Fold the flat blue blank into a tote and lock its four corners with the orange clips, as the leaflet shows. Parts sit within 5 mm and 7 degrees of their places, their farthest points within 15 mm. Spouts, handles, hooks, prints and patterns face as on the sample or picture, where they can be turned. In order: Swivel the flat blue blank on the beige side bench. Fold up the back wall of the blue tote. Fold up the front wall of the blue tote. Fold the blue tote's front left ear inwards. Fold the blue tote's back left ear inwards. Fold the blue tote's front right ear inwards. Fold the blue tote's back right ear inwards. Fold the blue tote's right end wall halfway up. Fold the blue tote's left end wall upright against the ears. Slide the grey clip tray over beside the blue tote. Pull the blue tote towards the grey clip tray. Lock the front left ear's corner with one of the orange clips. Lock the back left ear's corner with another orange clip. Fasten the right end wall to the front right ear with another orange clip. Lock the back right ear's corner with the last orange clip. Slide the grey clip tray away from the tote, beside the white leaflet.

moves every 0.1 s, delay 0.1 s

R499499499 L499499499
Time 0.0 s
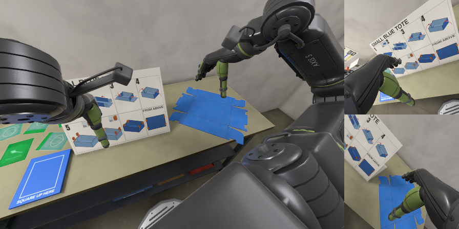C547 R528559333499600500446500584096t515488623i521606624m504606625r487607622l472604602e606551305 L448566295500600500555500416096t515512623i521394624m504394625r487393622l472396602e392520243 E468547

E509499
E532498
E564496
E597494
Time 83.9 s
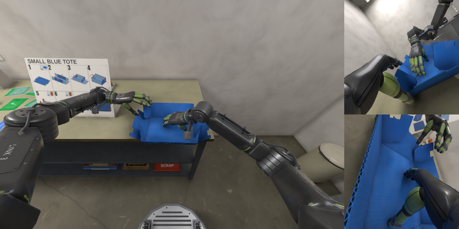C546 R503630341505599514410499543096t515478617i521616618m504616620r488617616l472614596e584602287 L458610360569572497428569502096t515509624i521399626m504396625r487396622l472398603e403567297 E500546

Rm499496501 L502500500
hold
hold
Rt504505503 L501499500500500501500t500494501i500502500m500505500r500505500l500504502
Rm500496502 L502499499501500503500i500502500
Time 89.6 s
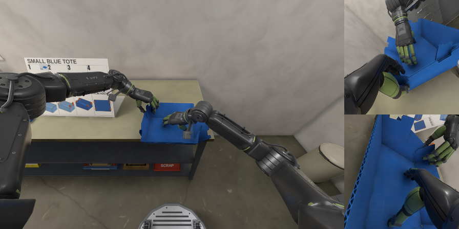C546 R503630341506599513410500543096t514477617i521616618m503617619r488617616l472614596e584601287 L467612360517598499402517503024t516478623i520434626m504444623r488420622l472409608e408544300 E500546

Ri500499501 Lt500497499
Rt501510504i500498501
Rt501512505i500497502m501496502 Lt499502501i501502501m500500503r500505500l500503499
Rt501511504m501497501
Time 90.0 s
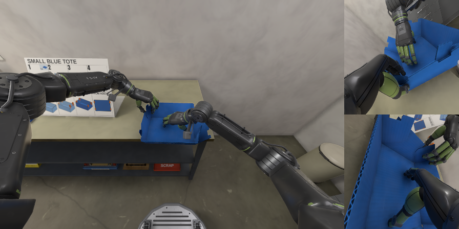C546 R503630341506599513410499543096t514477617i521615618m503617619r488617616l472614596e584602287 L467612360517598499402517503021t516478623i520440624m504444623r488420622l473418610e408544300 E500546

Ri500498501 Lt499502501i500503501m500502502r500505500l500503499
Rt501510504 Li500505500m500505500r500506500l500505500
Rt501509503i500499500 Li500506500m500506500r500506500l500506500
Rt501508503 Lt500499500i500506500m500504500r500506500l500506500
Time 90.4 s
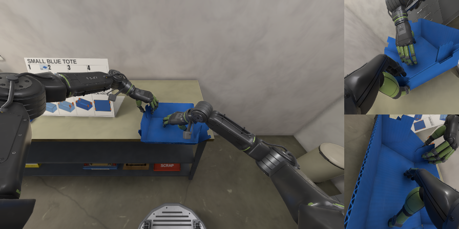C546 R503630341506599513410500544096t514478617i521615618m503617619r488617616l472614596e584602287 L467612360517598499402517503022t515482624i521443626m504447626r488427622l473423609e408544300 E500546

Rm501498501 Lt500497500i500502500m500500499r500509500l500508500
Lt501489499i499504498m500501499r500519500l500518500
Rt501509504i500498501m501497501 Lt502477495i499508495m501504497r500520500l500522500
Rt501510504 Lt503467490i499514493m501507496r500514499
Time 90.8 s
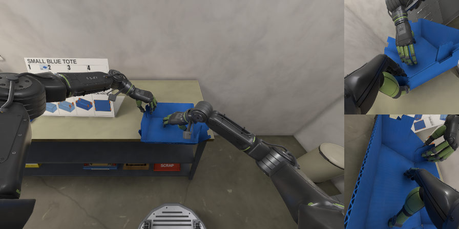C546 R503630341506599513410500544096t514478617i521615618m503617618r488617616l472614596e584602287 L467612360517598499402517503014t515478624i521449625m504449625r487442623l472437609e408544300 E500546

Lt503471489i499511494m501507496
Lt502475490i499515493m500510496r500503499l501504500
Li499516493r501505498
Lt503475490i500517493m501511496
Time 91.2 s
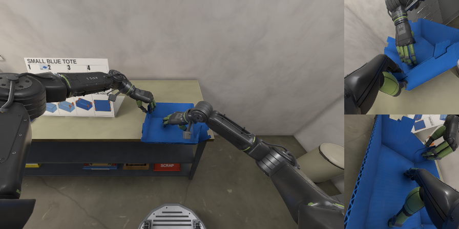C546 R503630340506599513410500544096t514478617i521615618m503617618r488617616l472614596e584602287 L467612360517598499402518503001t515468622i519452623m502452624r487451622l472450609e408544300 E500546

Lt503473489i499517492m503511495r501505498l501502499
Li499517492r501504498
Li498516492
hold
hold
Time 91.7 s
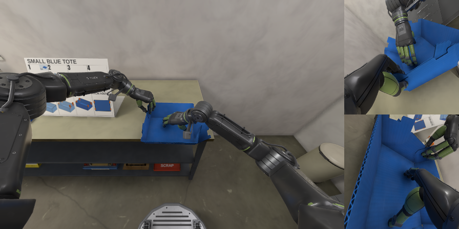C546 R503630341506599513410500544096t514478617i521615618m503617618r488617616l472614596e584602287 L467612360518598499402518503000t516469623i521454624m504454625r488453622l473452609e408544300 E500546

R502488498
R502467498
R501451500 Lr500502499
R500449498t501491497i500502500m500502500
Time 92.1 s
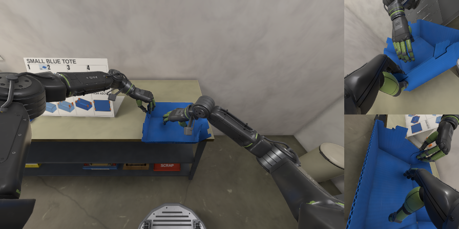C546 R503621340506599513410500544096t515487621i521614618m504615619r488617616l472614596e584599288 L467612359517598499402517503000t516469623i521454624m504454625r488453621l473452609e408544299 E500546

R500449498
R501450498
R506455499500501501500
R513463501500502501500 L499499498
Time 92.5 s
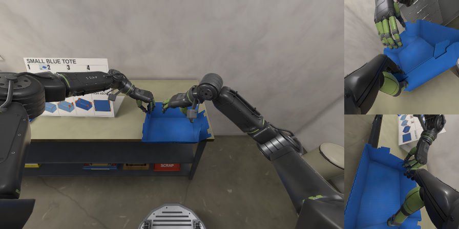C546 R504600340505599513410499544096t515478618i521616618m504616619r488617616l472614596e583589295 L467612359517598499402517503000t516469623i521454624m504454625r488453621l473452609e408544299 E500546

R517478503500503501500 L496499498
R511492501 Li498517491m501510494r500501500
hold
hold
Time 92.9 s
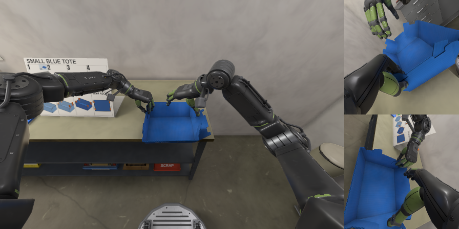C546 R508592341504599513411498546096t515478618i521616618m504616619r488617616l472614596e585585296 L466612359517598499402517503000t516469623i521454624m505454625r487453621l473452609e407544299 E500546

R514497502501503501500 L493499498
R530495506502506503500 L485500498
R544496508502509504500 L481500498500499500500
R551500509502510504500 L480500497r501504498
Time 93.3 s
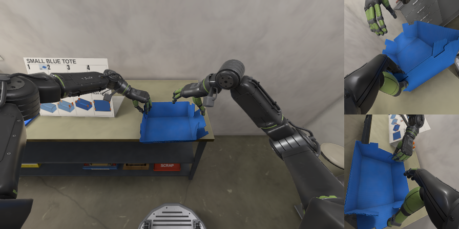C546 R517591343502599515415494552096t515478618i521616618m504616619r488617616l472614596e590585294 L462612359518598499402518502000t516469623i521453624m505454625r487454621l473452609e406544298 E500546

R553501510502510504500 L478500497
R553500510502510504500 L478500498500499500500
R553500510502511504500 L478500499i498518490r500501499
R552500509502511504500 L478500498
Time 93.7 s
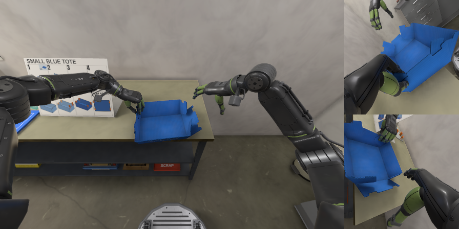C546 R540592348498598517424487564096t515478618i521616618m504616619r488617616l472614596e604586283 L452612358518598499402518501000t517469623i521453624m505455624r488456620l473452609e401545295 E500546

R552500509502510504500 L477500498e491506494
R552500510502510504500 L477500498500499500500e491507495
R552501510502510503500 L477500498e491505493
R552501509502511503500 L478500498t501472489i498519490r500500501
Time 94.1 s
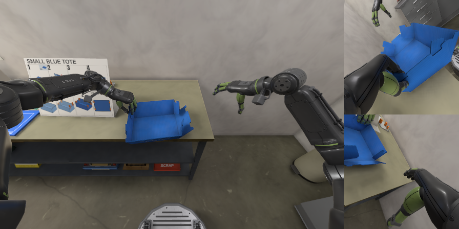C546 R562592353495598521436481574096t515478618i521616618m504616619r488617616l472614596e614585271 L442612358518598500402518500000t517469623i521453624m505455624r488456620l473452609e396546293 E500546

R553500509502511504500 L478500498r501501500
R549500509502509504500 L480500498500499500500
R530499505501506502500 L487500499
R509499501 L495500499
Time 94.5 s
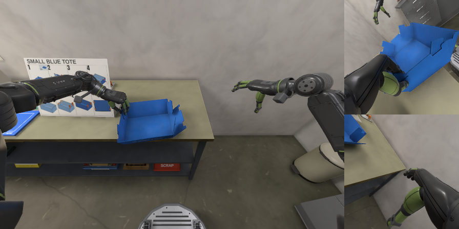C546 R584593357493597524449476582096t515478618i521616618m504616619r488617616l472614596e620583262 L434612357518598500402518499000t517469623i521453624m505455624r488456621l473452609e393548291 E500546

hold
L499500499
hold
hold
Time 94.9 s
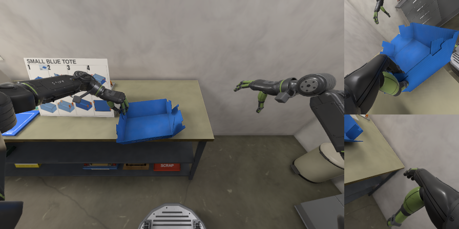C546 R584593358493597524449476583096t515478618i521616618m504616619r488617616l472614596e620582261 L433612357518598500402518499000t517469623i521453624m505455624r489456621l473452609e393548290 E500546

Lt500473489
Rt517512504i501505497m500502500
Rt547538502i502509495m500509499r499505498l499501499
Rt561571486i504521485m500525492r497515493l496504496
Rt543593465i505523481m500532485r496520489l492507493
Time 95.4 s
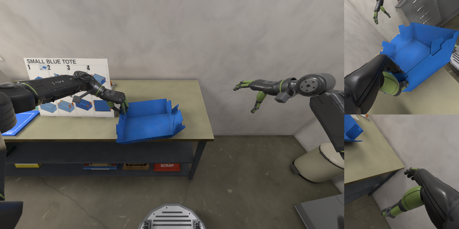C546 R584593358493597524449476583096t547498622i522622615m504622619r487620615l472613596e620582261 L433612357518598500402518499000t517469623i521453624m505455624r489456621l473452609e393548290 E500546

Rt499592455r496518487l490509491
Rt478561467r498511491l492506493
Rt480526487m500504495r499507493
Rt491504501i501497504m500494505r499503497l498502497 Lt499473489i498520489
